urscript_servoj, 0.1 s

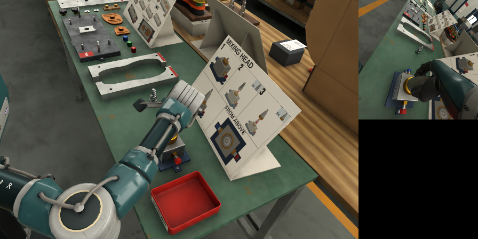R joints 90 36 -84 87 113 -67 -39, 549 -9 125, 0 0 -100, 4 100 0, 33, tips 16 23 124, 24 69 125, 7 72 125, -10 43 56, -22 42 51. Torso joints 580. Camera 422 -574 723, 20 69 -70, 98 -20 7
servoj([1.5775, 0.6237, -1.4616, 1.5255, 1.9686, -1.1710, -0.6884])
rq_move(168)
set_thumb([0.016, 0.023, 0.124])
set_index([0.024, 0.069, 0.125])
set_middle([0.007, 0.072, 0.125])
set_ring([-0.010, 0.043, 0.056])
set_little([-0.022, 0.042, 0.051])
set_torso([0.580])

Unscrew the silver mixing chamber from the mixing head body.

servoj([1.5296, 0.4674, -1.3800, 1.2559, 2.0915, -1.5038, -1.2196])
rq_move(207)
set_thumb([0.014, 0.054, 0.113])
set_index([0.023, 0.058, 0.122])
set_middle([0.006, 0.058, 0.120])
set_torso([0.581])
